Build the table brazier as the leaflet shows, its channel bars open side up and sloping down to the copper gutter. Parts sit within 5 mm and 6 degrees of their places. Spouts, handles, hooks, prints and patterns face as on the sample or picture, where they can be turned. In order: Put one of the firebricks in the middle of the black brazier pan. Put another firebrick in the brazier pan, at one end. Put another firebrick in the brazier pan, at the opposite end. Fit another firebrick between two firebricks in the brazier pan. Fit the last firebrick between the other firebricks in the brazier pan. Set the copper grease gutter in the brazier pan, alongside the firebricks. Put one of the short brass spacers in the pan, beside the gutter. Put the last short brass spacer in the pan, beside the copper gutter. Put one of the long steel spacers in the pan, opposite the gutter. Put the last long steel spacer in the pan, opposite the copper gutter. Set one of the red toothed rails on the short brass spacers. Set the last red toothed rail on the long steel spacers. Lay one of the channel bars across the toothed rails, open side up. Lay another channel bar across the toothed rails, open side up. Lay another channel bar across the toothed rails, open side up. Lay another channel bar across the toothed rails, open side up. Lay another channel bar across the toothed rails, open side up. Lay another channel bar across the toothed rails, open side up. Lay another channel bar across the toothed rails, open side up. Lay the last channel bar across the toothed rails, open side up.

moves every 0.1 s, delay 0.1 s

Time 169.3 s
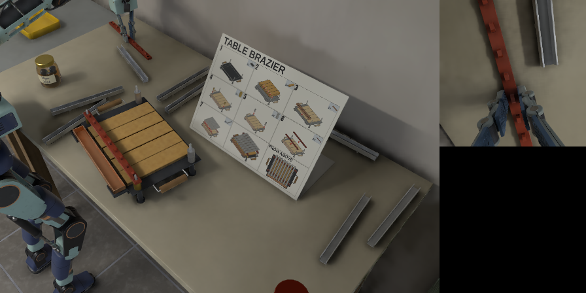C547 R408736628500600500420500440019e378645548

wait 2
R500492500
R501483497
R506475485
R510473471
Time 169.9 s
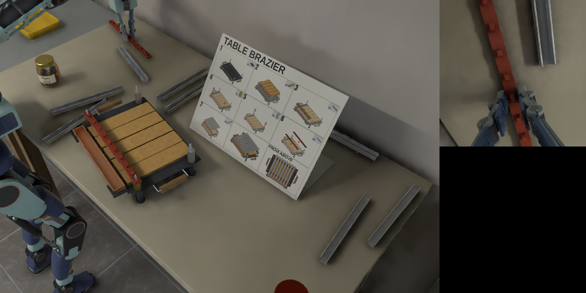C547 R408733628500600500420500440019e378643548

R515475460
R517481454
R517485451e515470459
R517486450
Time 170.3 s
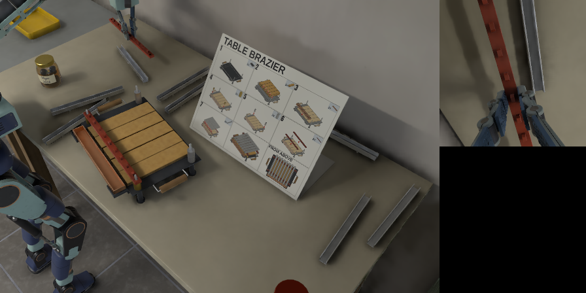C547 R413724612501600501420501440019e383627533

R517487450
R517487451500501501500
R517487450
R517487451e501482464
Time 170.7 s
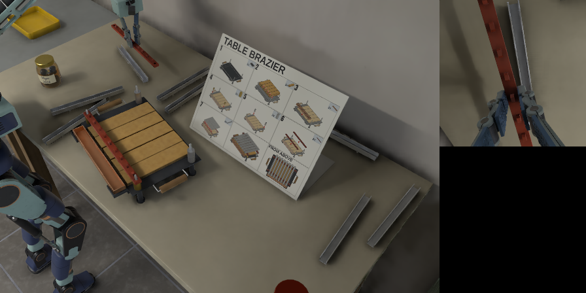C547 R421718590500600501420501441019e387615515

R517487450e500484464
R518487450e498485466
R518486450e496486467
R517487451e495487469
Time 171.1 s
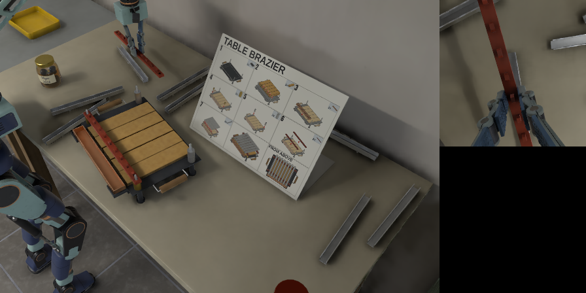C547 R428713568500600501420501441019e386607499

R517487451e494488470
R517487451e493490471
R517487450e492491472
R517488451e492492474
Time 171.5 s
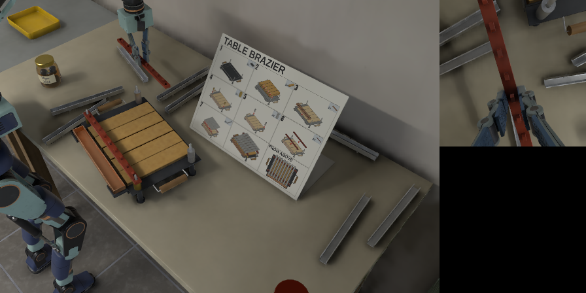C547 R435708546500600501420501441019e383602485

R518487450499501500500e492494475
R517487451e492495477
R517487452e492496478
R518487450e493497478
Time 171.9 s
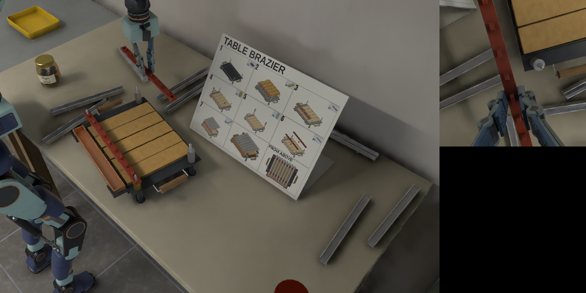C547 R443703525500600500419500441019e379599473

R518487450e494499479
R517488451e495500480
R517491451e497502481
R518493450e499505482
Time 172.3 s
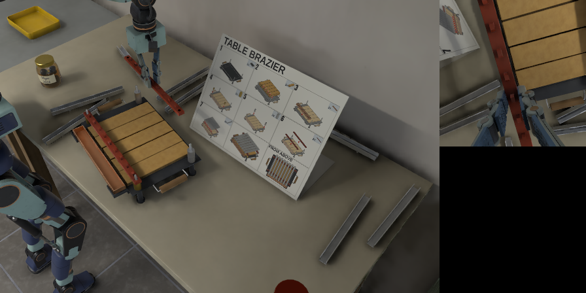C547 R450697503500600500419500441019e377599464

R517500454
R514507461
R508512475
R503513488
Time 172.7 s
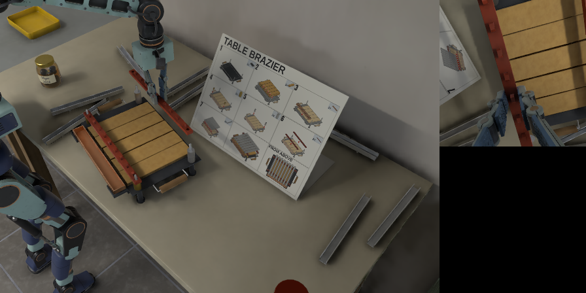C547 R456697484500600500419500441019e378602456

R501508497
hold
hold
R499499500
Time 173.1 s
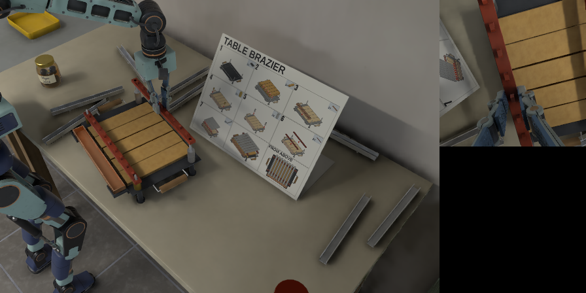C547 R458702479500600500419500441019e379603455

hold
hold
R500500500
R500502500
R500503499
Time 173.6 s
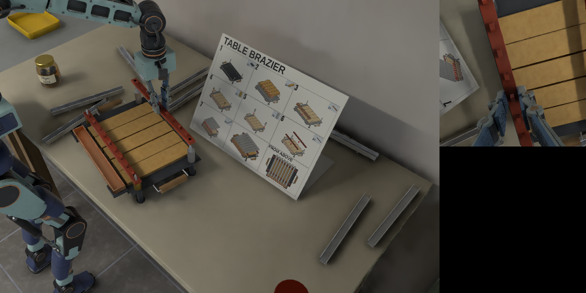C547 R458702479500600500419500441019e379603455

R500504499
R499504500
R499504500
R500503500
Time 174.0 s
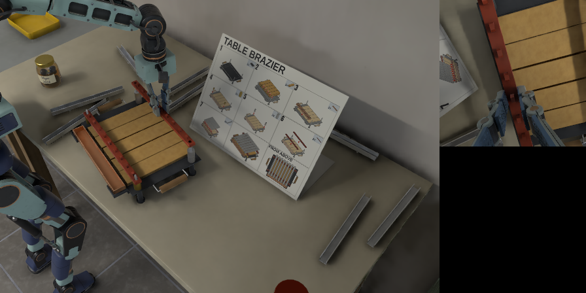C547 R458704479500600500419500441019e379604455

R500504500
R500504500
R500504500
R500503500
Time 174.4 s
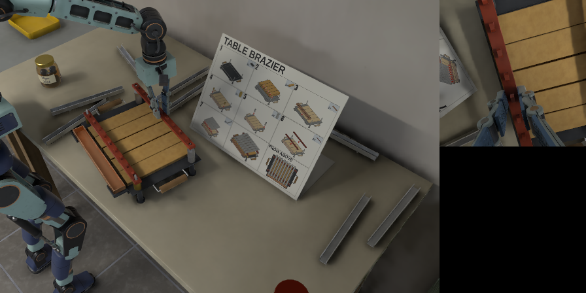C547 R458706479500600500419500441019e380605455

R500503500e501503496
R500503500
R499504500
R500504500
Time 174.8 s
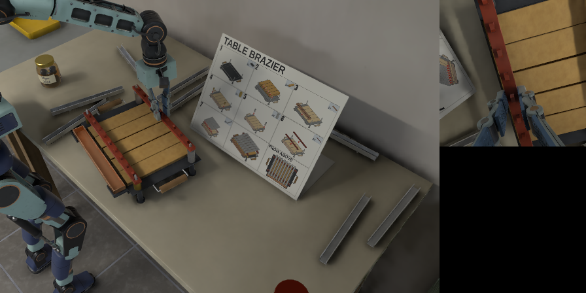C547 R458708479500600500419500441019e381606454

R500504500
R500503500
hold
hold
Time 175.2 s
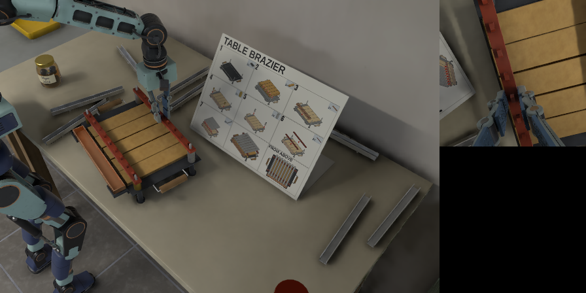C547 R458711479500600500419500441019e381606454

hold
R499500500500500500510
hold
hold
hold
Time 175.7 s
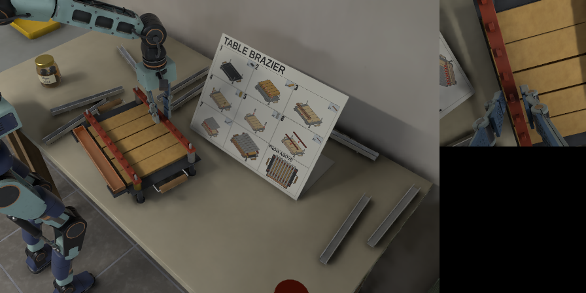C547 R458710479500600499419500441029e381606454

hold
hold
R500493500
R500484502500500500516
R499479511
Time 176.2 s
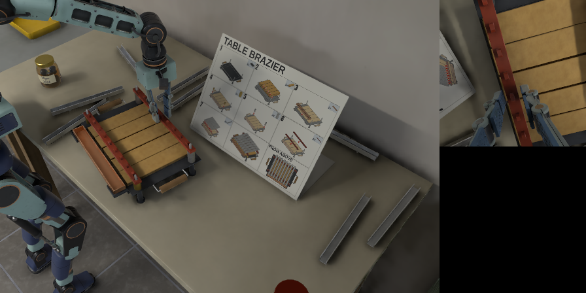C547 R458710479500600500419500441029e381606454

R497480522
R495486536
R494494546500501500500e504498518
R494501551e508501519
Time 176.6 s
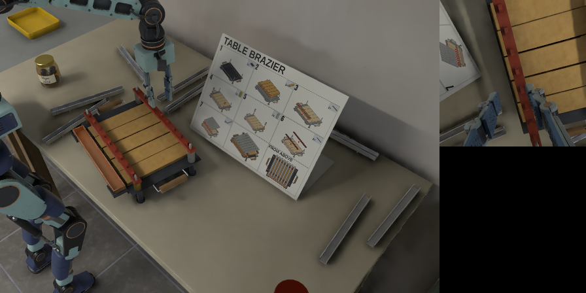C547 R457702488500600500419500441045e379602459

R493506550500501500500
R493509551
R492510551501501500500
R491509550501501500500
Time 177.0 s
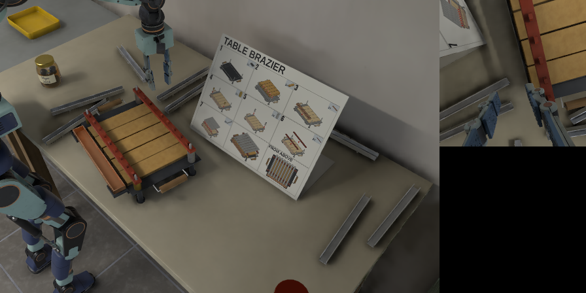C547 R454704513500600499418500443045e383603469

R488510550500501500500e509507524
R486510550500501500500e508507524
R484509549e506506525
R481510547501501500500e504505525
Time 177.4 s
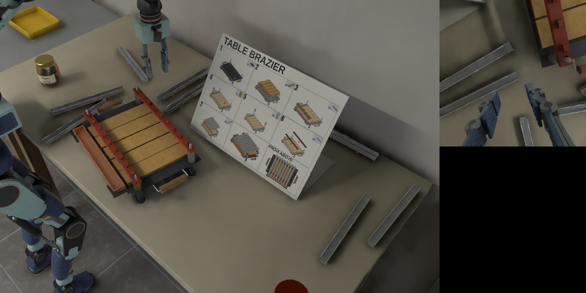C547 R449708535500600499417500444045e387606480

R479510547e502505526
R477510546500501500500e501505526
R475509544500501500500e500504526
R472510543501501500500e498503526
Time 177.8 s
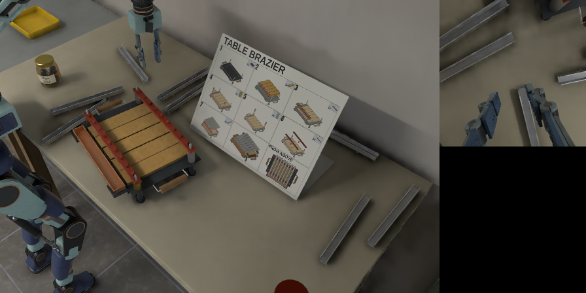C547 R439713556500600499416500445045e389608492

R470510542501501500500e497504526
R469510541500501500500e496504526
R469509540500501500500e495505526
R468510540501501500500e495506527
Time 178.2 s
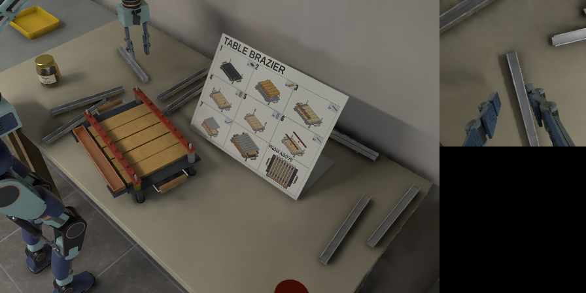C547 R427717574500600500415500447045e387610503

R469510539501501500500e494507527
R471512537e495509527
R475514532e496511524
R483515521e498510518
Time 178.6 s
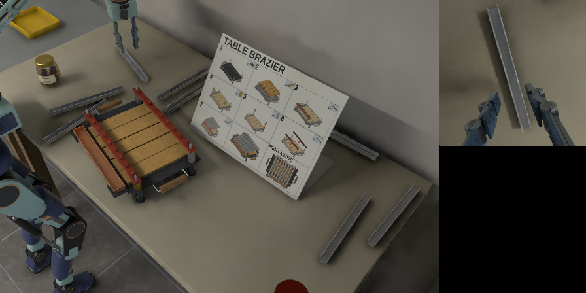C547 R413722591500600500415500448045e385613516

R491513510e500507510
R497507504e501504504
Re501501501
R500500500500500500500
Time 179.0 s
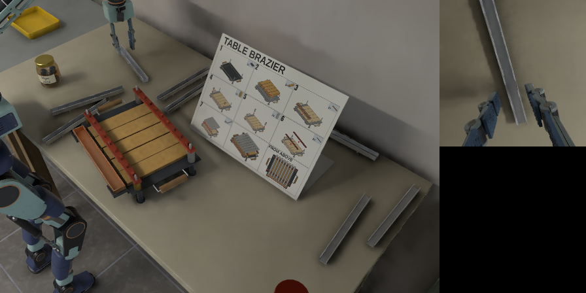C547 R410726595500600500415500448045e385617521

hold
R501501499
R504501494
R508502487
R513504480
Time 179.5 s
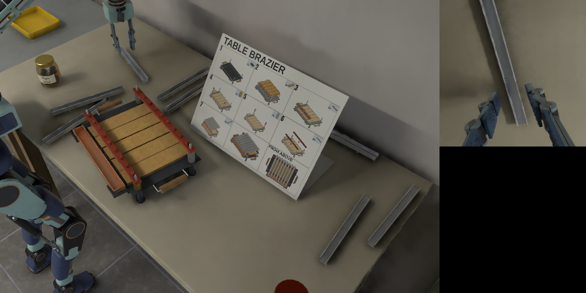C547 R411727594500600500415500448045e385617521

R516508475
R512511479e508502487
R508514487
R504514494
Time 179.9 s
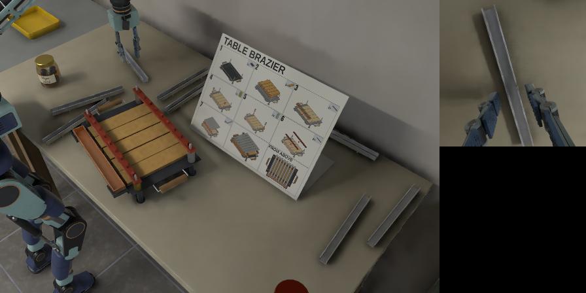C547 R416730585500600500415500448045e387616515

R501511499
R499506500
hold
hold
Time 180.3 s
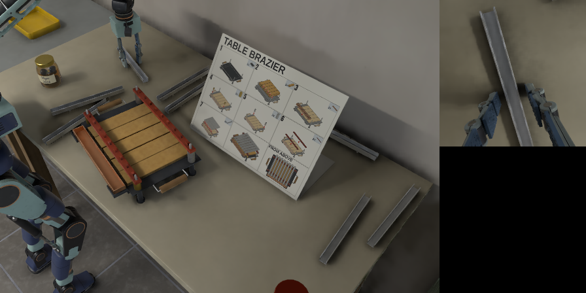C547 R417735584500600500415500448045e389618515

R500499500500500499465
hold
R500500500500500500500
hold
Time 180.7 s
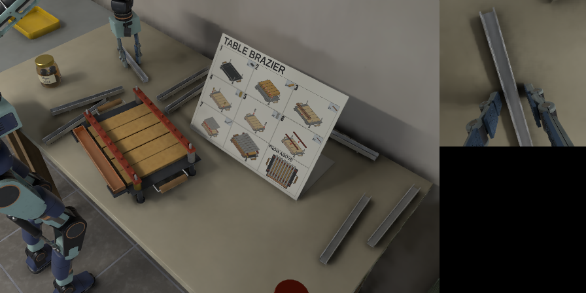C547 R417734584501600500415500448037e388618515

hold
hold
hold
hold
R500492500
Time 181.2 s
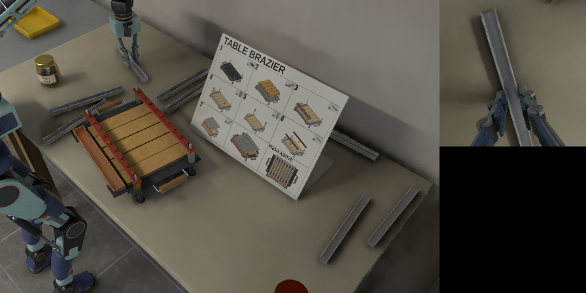C547 R417734584500600500415500448021e389618515

R500482500
R501469496500499500500
R503460491500497500500e493481483
R506458482500493500500e494480476
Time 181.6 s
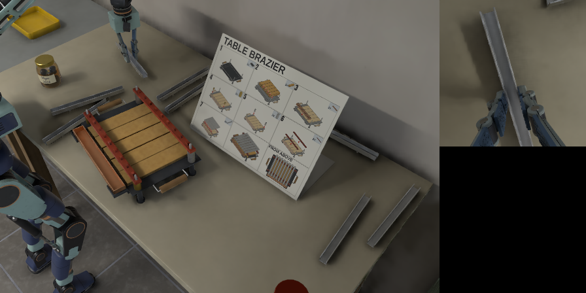C547 R417727583500600500415500447021e387614513

R508461475500490500500e493479472
R510466466500487500500
R512470459500484500500
R513476454500482500500
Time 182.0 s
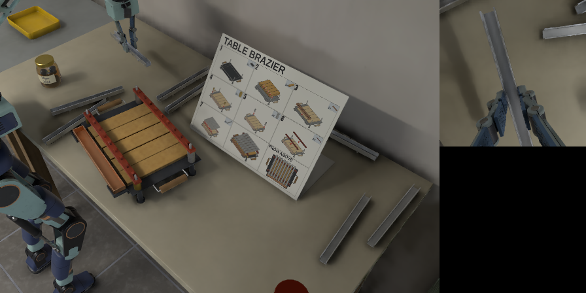C547 R420710573501600501424501436021e383604501

R514480452500482500500e491487461
R515486451500482500500e492491462
R516489449500482499500e491492464
R515491449500482499500e491493465
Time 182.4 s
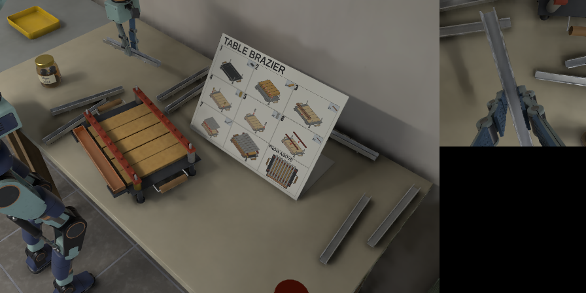C547 R426702552502600502444503417021e379598484

R515493448499482499500e492495466
R516496448499482499500
R516498449500482499500
R516499448500482499500
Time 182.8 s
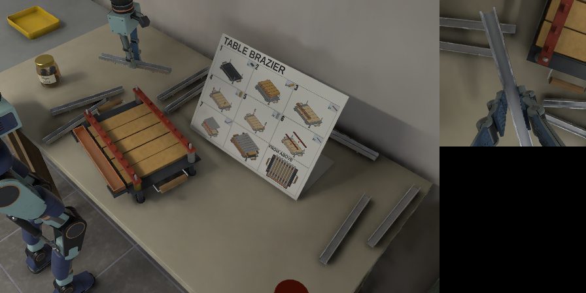C547 R433699529503600502468503405021e374595469

R515499448499482499500e494505468
R516500448499482499500
R515501449500483499500
R516501448500482499500
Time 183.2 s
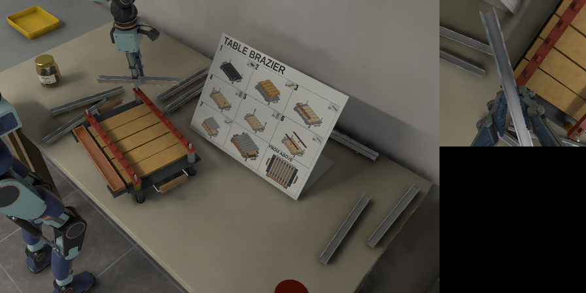C547 R438698509504600503492503400021e371597455

R516500449499482498500e495512471
R516501448499482498500
R515501449499482499500
R515500450499482499500
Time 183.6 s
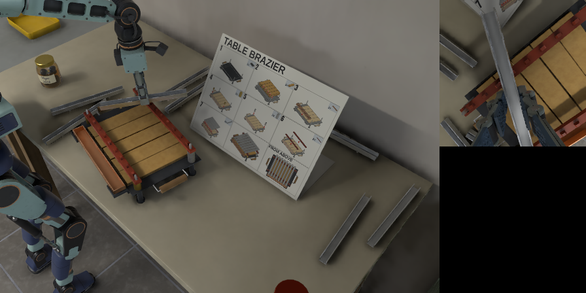C547 R446699483505600504523503403021e368602442

R516500448499482498500e497516474
R516501448499483498500e498519474
R515502450499485498500
R515503452499489499500
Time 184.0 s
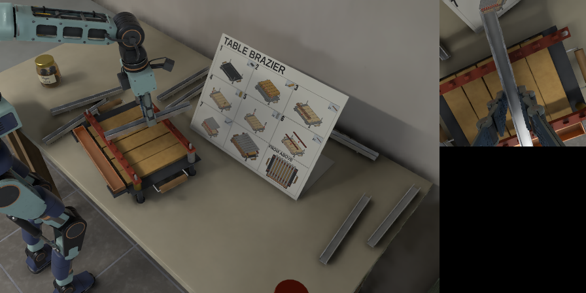C547 R452699463506600505545502411021e367609430

R513504457499493499500
R509507470
R505509483
R502506494
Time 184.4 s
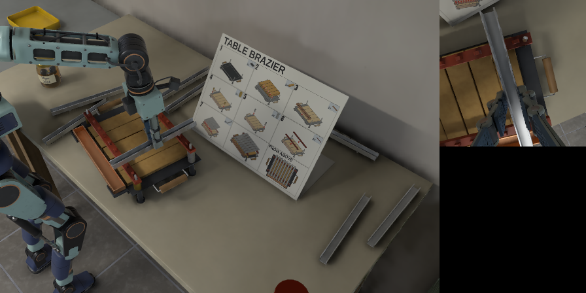C547 R458701442506600505558501418021e368616425

R501502499500499500500
hold
R500499501500500500500
hold
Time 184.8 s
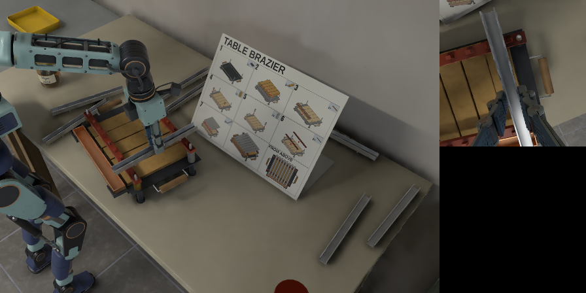C547 R458703440507600505558500419021e368617424

hold
R500502500
R500504501
R500504502500500499500
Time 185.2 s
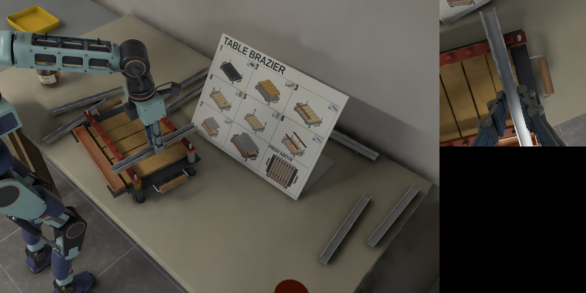C547 R458703441507600505558500419021e369617424

R500504501
R499504500e499504496
R500504500
R500504500
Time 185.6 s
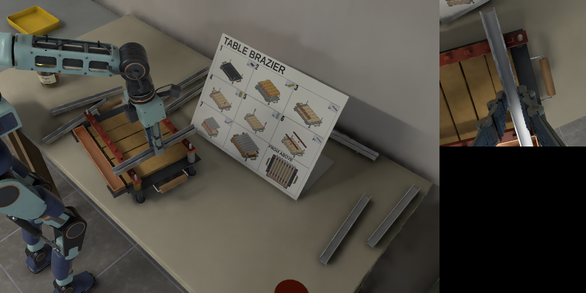C547 R458706441508600505558499419021e368618423

R500504500
R500504500
R500504500
R500504500
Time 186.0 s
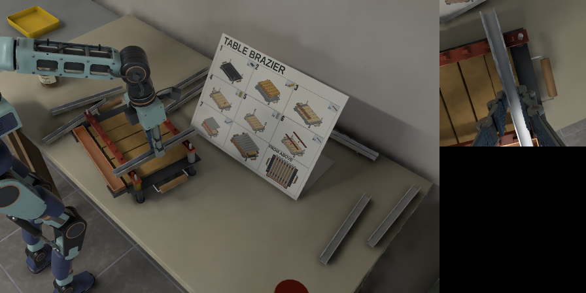C547 R458708441507600505558499419021e369619423

R500504500
hold
hold
hold
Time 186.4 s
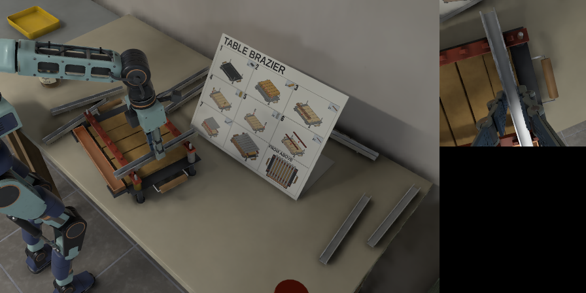C547 R458709441508600505558499419021e369619423

R499500500500500500510
R500500500500500500504
R500500500
hold
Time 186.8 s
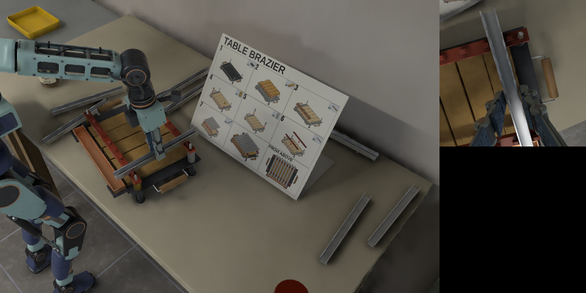C547 R458709441508600505558499419025e369619423

hold
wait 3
R500493500
R500485502
R501481510
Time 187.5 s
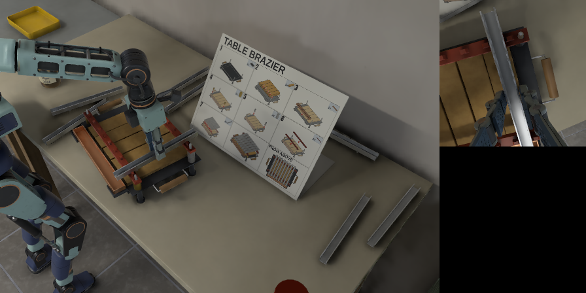C547 R458708441507600505558500419025e369619423

R503483521500500500520
R505489535500499501500
R507494546499498501500e516497518
R507499552499497501500e519500520
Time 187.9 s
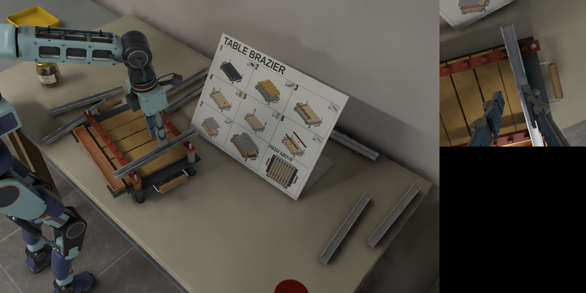C547 R459701450507600505559500419038e371615428

R507501553499496501500e521501523
R507500554499496501500e522502525
R507500552499496501500
R507502552499496501500
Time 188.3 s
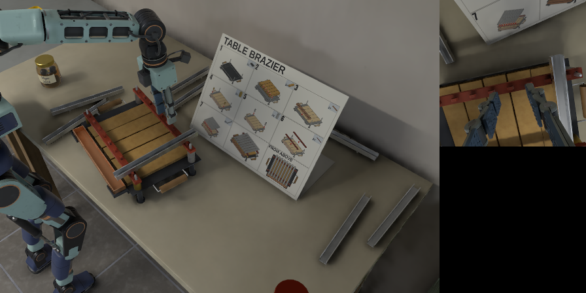C547 R463701473505600503563499422045e380615438

R507503552499496501500
R507504553499496501500e522510531
R508506551499496501500e522513531
R508511552500496501500e522515533
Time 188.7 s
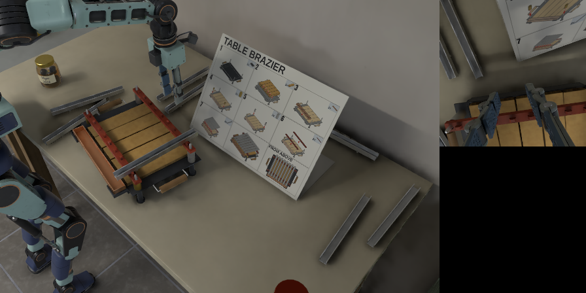C547 R466702496503600502567499426045e389618451

R507516551500496501500e520517534
R506523546499496501500e519521534
R505529541499496500500e517522531
R504534530500497500500e513521522
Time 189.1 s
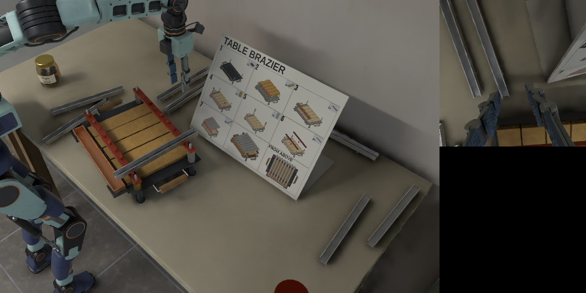C547 R469709518500600500572500430045e399626466

R503536520500498500500e511522515
R502530510
R501521504
R500510500
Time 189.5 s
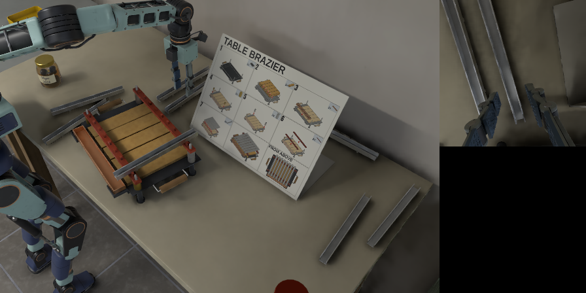C547 R471724528500600500574500433045e404636474

hold
hold
hold
hold
R504501505
